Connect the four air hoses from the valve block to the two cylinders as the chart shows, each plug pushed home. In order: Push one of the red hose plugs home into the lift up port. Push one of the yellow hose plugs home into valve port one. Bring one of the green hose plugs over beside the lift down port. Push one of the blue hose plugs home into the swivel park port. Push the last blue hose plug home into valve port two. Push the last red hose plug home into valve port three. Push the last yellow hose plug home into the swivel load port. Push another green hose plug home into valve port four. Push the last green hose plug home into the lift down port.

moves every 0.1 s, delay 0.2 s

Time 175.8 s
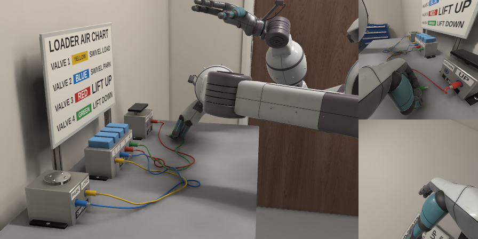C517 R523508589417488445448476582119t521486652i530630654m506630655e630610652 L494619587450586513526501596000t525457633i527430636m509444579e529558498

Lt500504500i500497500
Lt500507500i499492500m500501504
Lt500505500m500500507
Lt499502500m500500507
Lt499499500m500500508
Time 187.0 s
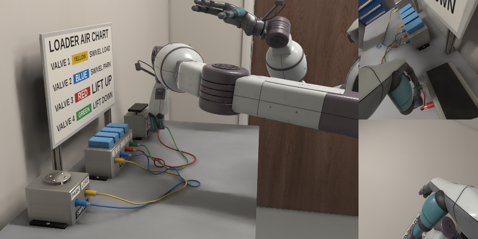C517 R523508589417488445448476582119t521486652i530630654m506630655e630610652 L478610590500591542506458591000t524455633i528431635m509445579e526552490

L496500500
L496500500
L496500501
L496500501
L496500501
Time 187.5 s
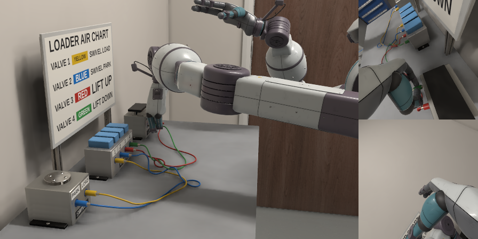C517 R523508589417488445448476582119t521486652i530630654m506630655e630610652 L476610591500591542503458591000t524455633i527431635m509445579e527553492

L495500501
L495500501
L495501501
hold
hold
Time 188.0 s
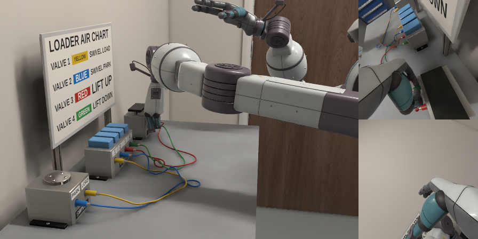C517 R524508589417488445448476582119t521486652i530630654m506630655e630610652 L475610591500591542503458591000t524455633i527431636m509445579e528553494

hold
L499501500t504485493i503515492
L501501500t502495498i501505498
L503501500500501501500t500501500i499500500
L505500500500502501500i500499500
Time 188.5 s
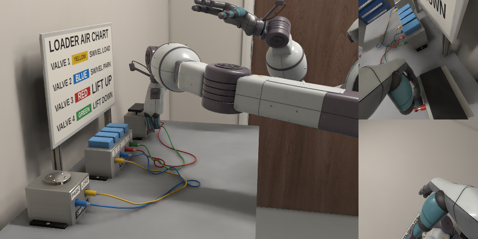C517 R524508589418488445448476582119t521486652i530630654m506630655e630610652 L474610591500591542503458591000t524455633i527430636m509445579e528553494

L510500500500503502500t500500499
L515500500500504502500t501496499i501504498m500501514
L513500499500504502500t502488495i502512493m500501511
L508500500t503482491i504519489m500500505
L503500500500501500500t502487493i503513492m500500496
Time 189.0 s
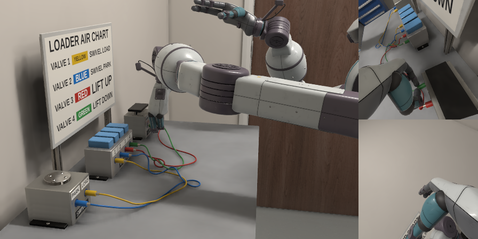C517 R523508589418488445448476582119t521486652i530630654m506630655e630610652 L479610591499591542508458590000t524455633i527430636m509446585e526552490

Lt502486493m500500496
L500500500t502485492i503514492m500500496
L499499500t502484492m500500496
L496499500t502484491i503515491
L493499500t502485492i503514492m500500497
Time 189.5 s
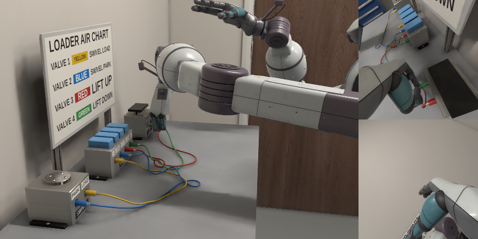C517 R523508589418488445448476582119t521486652i530630654m506630655e630610652 L480610591499591542510458590000t525453632i528433634m509446584e525552489

L490499499t501489494i502511494m500499497
L488499499t502487493i503513493
L486499499t503484492i503516491m500499498
L484500499t504483490i504518489
L482501499t504480488i505520487
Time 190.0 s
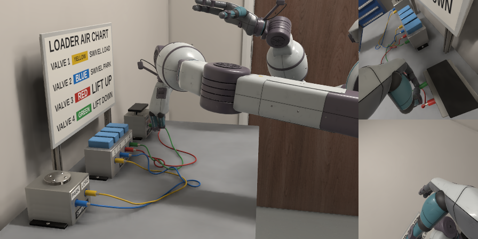C517 R524508589417487445449476582119t521486652i530630654m506630655e631610652 L479609591500591542510458590000t523452633i527433635m509445579e526552490

L482502500i505521487
L482502500
Li505522486
hold
hold
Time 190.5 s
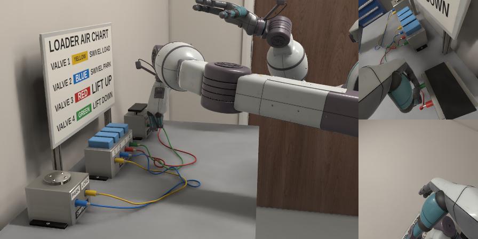C517 R524508589418488445449476582119t521486652i530630654m506630655e631610652 L477609591500591542510458590000t523451634i527432636m509444578e526552491

L492501499
L496501498t503487491i503515490m500501503
L498501498500500500500t502500498i501501496m500501507
L499501499t501510501i499491499m499501513
Lt500511501i498488499m499500511
L499498499t500503500i498496501
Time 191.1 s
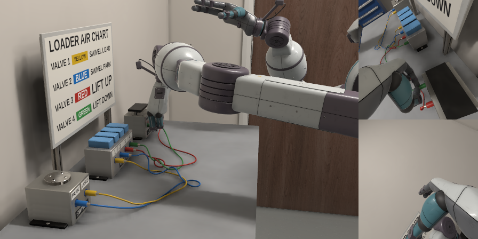C517 R523508589418488445448476582119t521486652i530630654m506630655e630610652 L478609590499591542510458590000t524452633i528433636m509445581e525552489

L501490495t500500499i499499500m500500503
L504480491t501501499i500499500
L513472489t500505500i499496500
L522468488e496475481
L524470479499500501500i500498500e496463473
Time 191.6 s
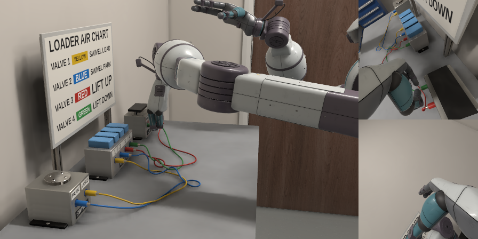C517 R523508589418488445448477582119t521486652i530630654m506630655e630610652 L478606588499591542510458590002t524458633i527425635m508446593e525549487

L521473467498499501500t500501500e497457464
L512478455497499502500e496463458
L503487448495499502500t500501500i500499500
L496491446495499502500t500504500i499496500
L494493447495499503500t500507500i499492500
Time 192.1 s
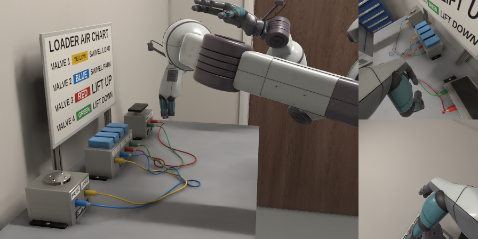C517 R524508589418488445448476582119t521486652i530630654m506630655e631610652 L488591575495591541511460591009t524463633i526421635m508446593e523532470

L495494446495498504500t500510500i498490500
L495493446494498504500t500511502i498489501e504477459
L495493446494499504500t498511507i497489507e508471461
L495492447494499504500t497511513i497492511e509475460
L495494446494498504500t498510515i498489517e507485461
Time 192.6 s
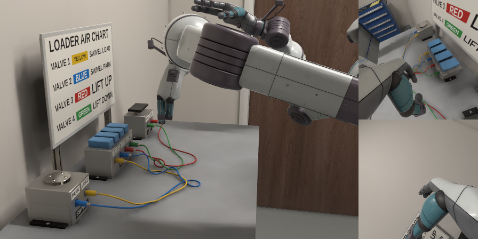C517 R523508589418488445448476582119t521486652i530630654m506630655e631610652 L486587547487593533511468594024t524473634i525410635m508446593e521525447

L494493446493498505500t500510513i499490513
L494493446493499505500t502509507i500492506
L495493447494499505500t502512503i500490501
L495493447494499505500t501511501i500489500e511491462
L495493447494499506500t500512500i500487500
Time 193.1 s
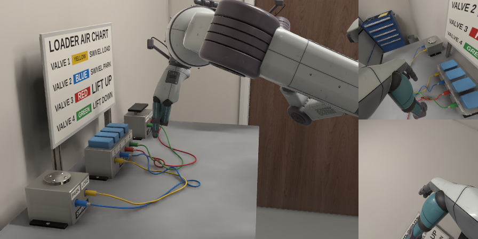C517 R523508589418488445448476582119t521486652i530630654m506630655e631610652 L483583518478595523511479597049t522489652i522393654m508446593e526516425

L495493448493499506500t498511500i500489500
L495494448493499506500t498510500i500492500
L495494447493499505500e515496463
L495494447494499505500e517496463
L495493447494499506500e518498463
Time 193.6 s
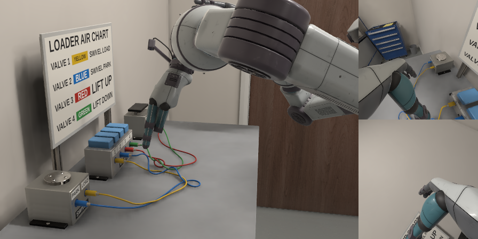C517 R523508589418488445448476582119t521486652i530630654m506630655e631610652 L480580490468594513511490599076t522507653i521375654m508446593e532513405

L495493447494500506500e518503462
L495493447494500506500e517510461
L494494447494500506500e519510461
L495495447494500506500e521508463
L495494448494500506500e523508463
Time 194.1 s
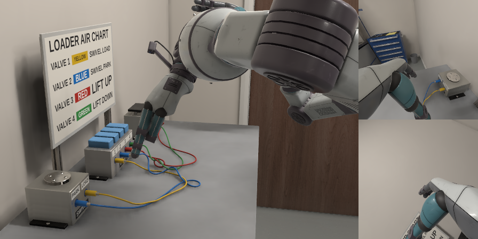C517 R523508589418488445448476582119t521486652i530630654m506630655e631610652 L477576462459591504512501599078t521510653i522376655m508446593e541514384

L495493448494500506500e524510464
L495494447495500505500e525516463
L495494447495500505500e524526461
L494494447495500505500e524533461
L494494447495500505500e525537462
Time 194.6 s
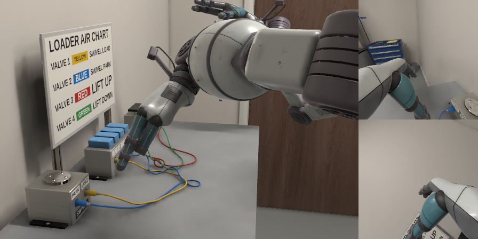C517 R523508589418488445448476582119t521486652i530630654m506630655e631610652 L474573434450586495512512599078t521510653i522376655m508446593e554520364

L495495448495501505500e527532467
L495495451496501505500e527530471
L496495456496500505500e525527475
L496496463497500504500
L497497472498500503500
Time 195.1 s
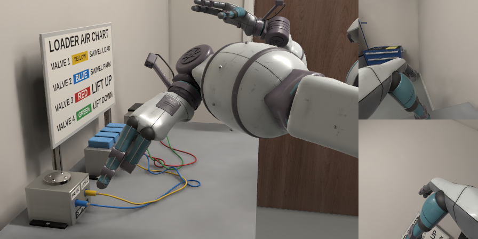C517 R523508589418488445448476582119t521486652i530630654m506630655e631610652 L471569407443582489512521597078t521510653i522376655m508446593e568536345

L498498485
L499499495499500501500
hold
hold
hold
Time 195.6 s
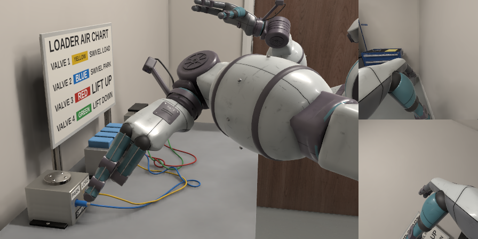C517 R523508589418488445448476582119t521486652i530630654m506630655e631610652 L470568394440579487511524596078t521510653i522376655m508446593e575543339

hold
hold
hold
hold
hold
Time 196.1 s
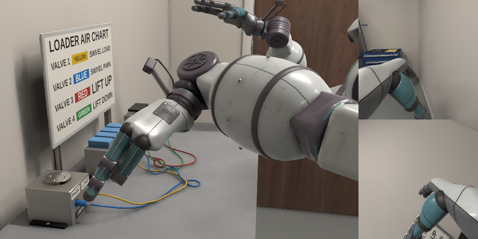C517 R523508589418488445448476582119t521486652i530630654m506630655e631610652 L470568394440579487511524596078t521510653i522376655m508446593e575543339

hold
hold
hold
hold
hold
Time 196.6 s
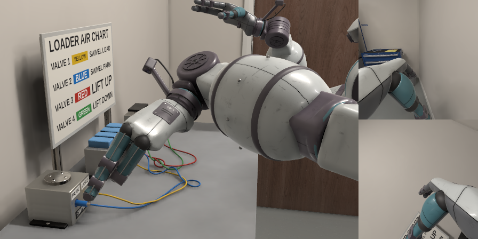C517 R523508589417488445448476582119t521486652i530630654m506630655e631610652 L470568394440579487511524596078t521510653i522376655m508446593e575543339

done
